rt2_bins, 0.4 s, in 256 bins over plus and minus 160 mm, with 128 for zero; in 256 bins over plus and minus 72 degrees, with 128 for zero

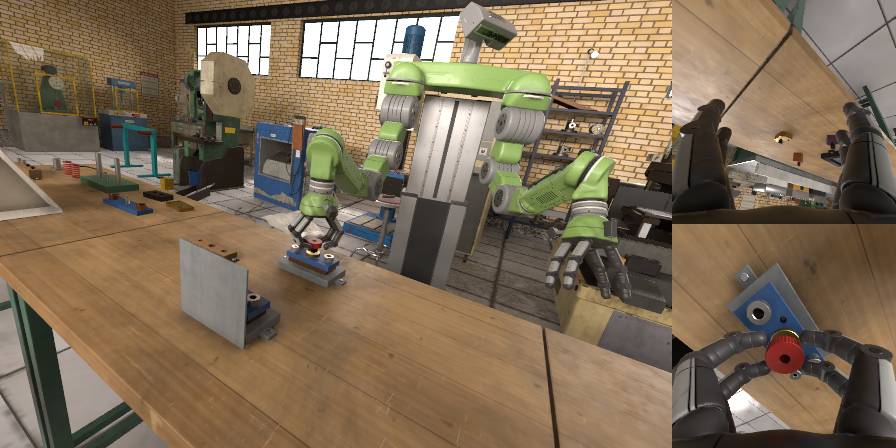R 571 -306 69, 0 0 -100, 65 -76 0, 32, tips 19 -24 130, 18 23 130, -18 23 130, -18 -23 130. L 589 290 130, 46 9 -88, -41 90 -13, 126, tips 18 75 147, 18 -75 147, -18 -74 147, -18 74 146. Base. Camera 1269 -90 375, -93 -22 -30, -27 95 13

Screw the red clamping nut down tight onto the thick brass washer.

0 128 128 128 128 128 185 191 128 131 128 128 123 128 128 124 128 128 132 129 128 128 128 128 128 128 0 128 128 128 128 128 128 128 128 128 128 128 128 128 128 128
